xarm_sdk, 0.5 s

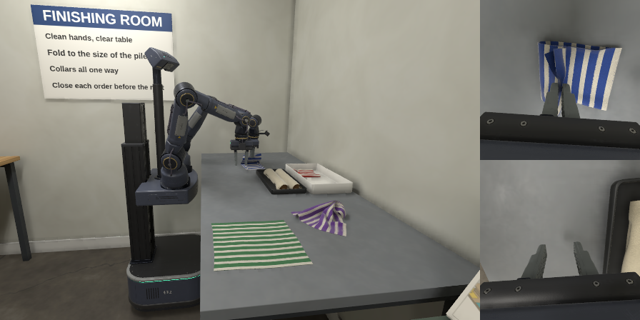R 408 -217 86, 0 0 -100, 100 0 0, 41. L 516 34 71, 0 23 -97, 3 -97 -23, 5. Base. Camera 206 -1507 401, 15 96 -22, 99 -15 1
right.set_servo_cartesian([407.6, -217.4, 86.5, -179.9, -0.1, 89.9])
right.set_gripper_position(321)
left.set_servo_cartesian([515.9, 34.1, 71.4, -166.4, -0.3, 2.0])
left.set_gripper_position(41)
base.move(0.0, 0.0, 0.0)

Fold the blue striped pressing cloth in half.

right.set_servo_cartesian([407.6, -217.5, 86.4, -179.9, -0.1, 89.9])
left.set_servo_cartesian([517.2, -0.1, 52.8, -164.2, -0.7, 2.0])
left.set_gripper_position(52)
base.move(0.0, -0.1, 0.0)
